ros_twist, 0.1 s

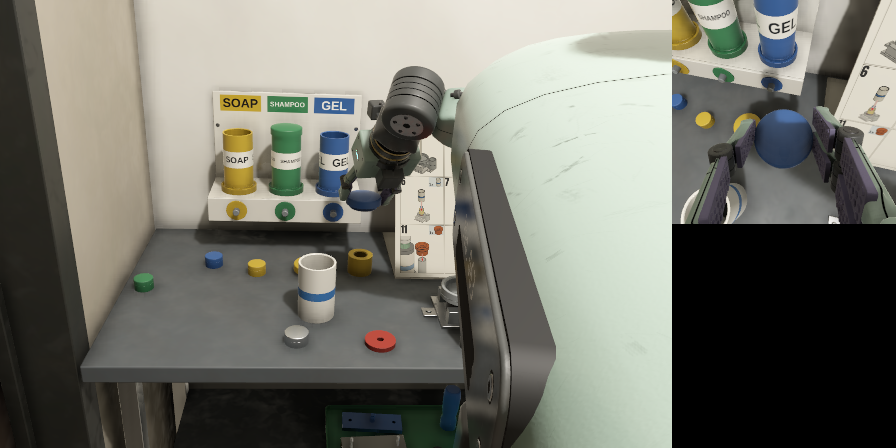R 747 285 178, 63 26 -73, 39 -92 0, 55. Camera -146 216 518, 90 11 -41, 14 -99 4

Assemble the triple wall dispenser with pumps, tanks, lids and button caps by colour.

twist: {linear: {x: 0.120, y: 0.053, z: 0.175}, angular: {x: 0.01, y: -0.02, z: -0.05}}
gripper: {position: 0.043}
